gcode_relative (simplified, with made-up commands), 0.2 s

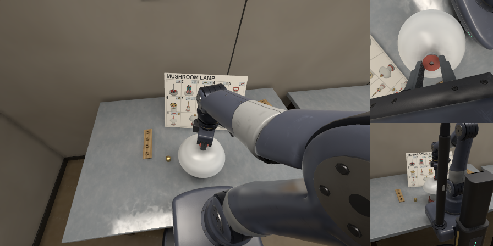R 301 37 237, 0 0 -100, -94 34 0, 32. Base. Head -7 53. Camera 14 145 750, 60 -7 -80, -12 -99 0

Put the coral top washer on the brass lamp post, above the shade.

G91 G1 X0.0 Y1.4 Z-0.3 A0.0 B0.0 C0.0 S0.1
